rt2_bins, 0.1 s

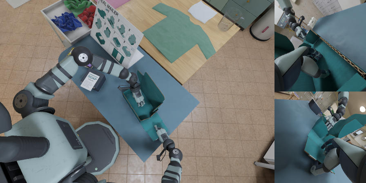R 491 -241 865, 7 26 -96, 24 93 26, 29, tips 13 11 91, 13 68 92, 5 37 62, -8 34 55. L 511 -2 875, 1 0 -100, 11 99 0, 46, tips 12 -10 105, 18 -68 105, 3 -69 105, -11 -70 102. Base. Camera 310 -179 1814, 25 23 -94, 79 -61 6

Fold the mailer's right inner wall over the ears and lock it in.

0 129 131 133 128 128 128 162 128 128 128 128 128 128 128 128 128 128 128 128 128 128 128 128 128 128 99 128 128 128 128 128 128 128 128 128 128 128 128 128 128 128
